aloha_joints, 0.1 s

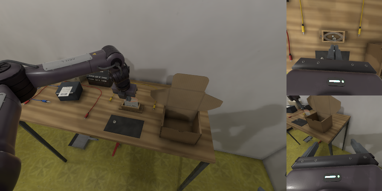R joints -5 122 -84 130 61 23 -112, 318 -363 144, 79 48 -38, 54 -84 5, 110. L joints 92 42 -95 88 -74 -9 -47, 591 204 118, 28 -3 -96, -5 -100 2, 2. Torso joints 741. Base. Head 13 44. Camera 134 18 616, 70 16 -70, 22 -97 0
[1.605, 0.738, -1.651, 1.543, -1.296, -0.156, -0.827, 0.02, -0.085, 2.137, -1.462, 2.265, 1.072, 0.394, -1.956, 1.00, 0.741, 0.000, 0.000, 0.000, 0.225, 0.769]

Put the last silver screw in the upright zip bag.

[1.660, 0.559, -1.744, 1.227, -1.363, 0.037, -0.915, 0.00, -0.085, 2.133, -1.463, 2.262, 1.072, 0.394, -1.957, 1.00, 0.742, 0.000, 0.000, 0.000, 0.225, 0.769]
